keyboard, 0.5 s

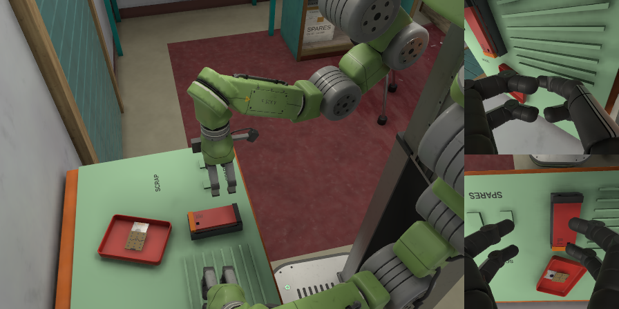R -43 709 585, 1 100 0, 21 0 -98, 63, tips 18 -39 140, 18 39 141, -18 39 140, -18 -39 140. L -53 753 318, -30 77 57, -2 59 -81, 0, tips 0 0 147, 18 -11 108, -18 -11 109, -18 11 109. Base. Camera 1664, -1 73 68, 100 2 0

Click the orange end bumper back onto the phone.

esc
